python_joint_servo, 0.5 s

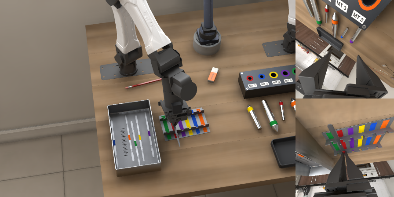R joints 25 -5 131 29 99 20, 333 -185 34, 44 3 -90, -6 100 0, 5. L joints -27 -24 133 41 57 -4, 310 329 108, 62 -29 -73, -9 90 -43, 75. Camera 1182 -359 1363, -58 6 -81, 15 99 -3
right.servo_j([0.442, -0.086, 2.281, 0.515, 1.732, 0.343])
right.gripper.move(0.005)
left.servo_j([-0.475, -0.414, 2.329, 0.708, 1.003, -0.073])
left.gripper.move(0.075)

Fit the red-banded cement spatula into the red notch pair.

right.servo_j([0.478, -0.190, 2.401, 0.387, 1.789, 0.353])
right.gripper.move(0.000)
